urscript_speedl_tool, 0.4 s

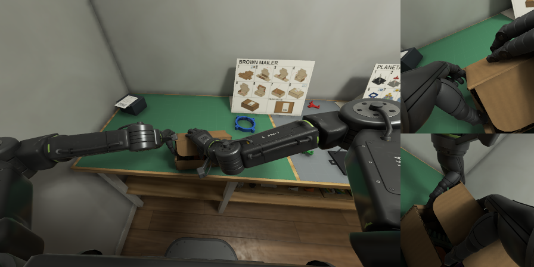R -21 413 320, -20 90 38, -55 -42 72, 81, tips 15 -11 103, 17 92 103, 4 90 106, -10 90 102, -23 86 87. L -107 443 344, 32 95 2, 14 -2 -99, 71, tips 16 3 105, 20 -81 105, 3 -81 105, -11 -81 102, -23 -80 90. Base. Head 2 47. Camera 526, 0 73 68, 100 0 0

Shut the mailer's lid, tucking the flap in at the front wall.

speedl(in_tool([-0.005, 0.008, 0.004, 0.01, -0.05, -0.28]), a=5) # right
rq_move(27) # right
set_thumb([-0.003, 0.002, -0.001]) # right
set_index([0.000, -0.008, 0.002]) # right
set_middle([0.000, 0.000, 0.000]) # right
set_ring([0.000, 0.000, 0.000]) # right
set_little([0.000, 0.000, 0.000]) # right
speedl(in_tool([0.000, 0.000, 0.000, 0.00, 0.00, 0.00]), a=5) # left
rq_move(36) # left
set_thumb([0.000, 0.000, 0.000]) # left
set_index([0.000, 0.000, 0.000]) # left
set_middle([0.000, 0.000, 0.000]) # left
set_ring([0.000, 0.000, 0.000]) # left
set_little([0.000, 0.000, 0.000]) # left
set_base([0.000, 0.000, 0.000])
set_head([0.00, 0.00])
